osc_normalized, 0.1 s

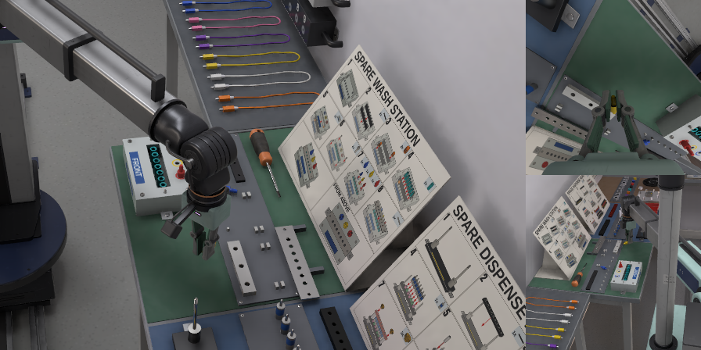R 792 454 67, 0 0 -100, -75 -66 0, 8. Base. Camera 1760 216 1137, -71 25 -66, 25 96 9

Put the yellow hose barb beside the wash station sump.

[-0.082, -0.039, -0.043, -0.007, 0.008, 0.077, 1.00, 0.000, 0.000, 0.000]
